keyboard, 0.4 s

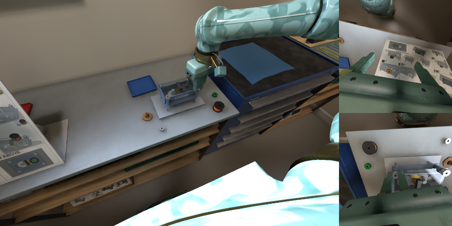R 113 353 370, 0 100 0, -85 0 -53, 16. L -422 174 88, 1 100 0, -94 1 -35, 110. Base. Head -21 55. Camera 1280, 0 82 57, 100 0 0

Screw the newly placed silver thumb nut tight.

R> e52 x7
